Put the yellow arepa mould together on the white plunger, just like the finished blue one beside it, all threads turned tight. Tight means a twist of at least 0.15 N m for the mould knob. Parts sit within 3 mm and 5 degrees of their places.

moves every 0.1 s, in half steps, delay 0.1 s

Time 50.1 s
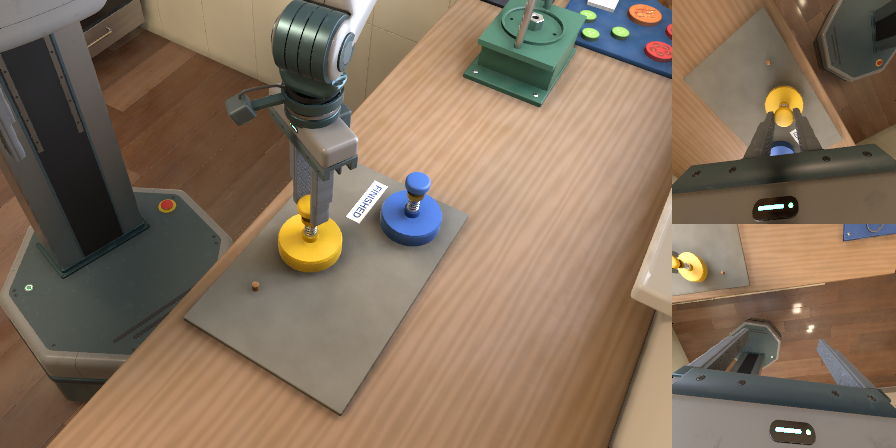C551 R414616351500600500427500431128e335571328 L499667389500600500460500591034e525579468

L500506504500640500500e504520500
L500506504500642500500
L500506504500642500500
L500506504500640500500
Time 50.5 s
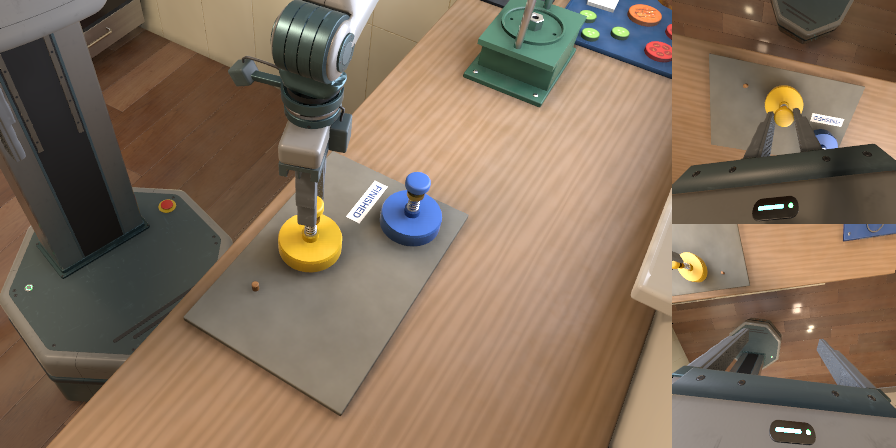C551 R414616351500600500427500431128e335571328 L499667389500600500541500591034e526582469

L500506504500640500500
L500506504500642500500
L500506504500642500500e502520495
L500506504500642500500
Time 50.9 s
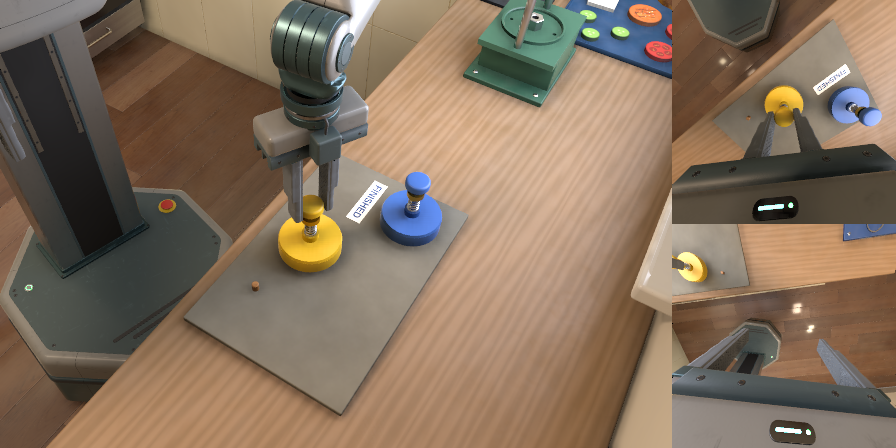C551 R414616351500600500427500431128e335571328 L499667389500600500595500530034e527585469

L500506504500640500500
L500506504500642500500
L500506504500642500500e501516497
L500506504500642500500
